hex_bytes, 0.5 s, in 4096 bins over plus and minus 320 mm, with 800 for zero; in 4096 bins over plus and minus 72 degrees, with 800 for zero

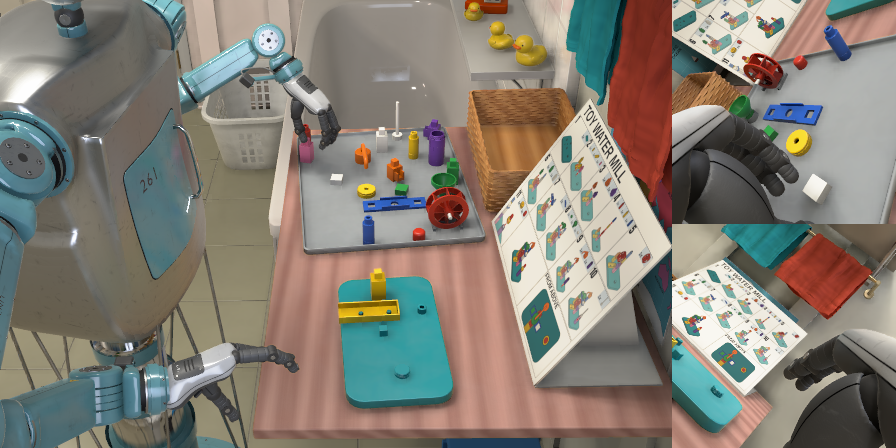R -138 831 755, 64 74 19, 71 -67 21, 96, tips 15 -12 123, 21 106 124, 4 106 125. L -78 831 1441, 0 100 -1, -86 0 50, 33, tips 14 -22 124, 21 -71 125, 4 -71 126. Base. Camera 930, -2 59 81, 100 4 0

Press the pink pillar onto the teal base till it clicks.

8008008008008008000008008008008008008008008008006E0927824807802705A6E800800800800800800800800800800800800
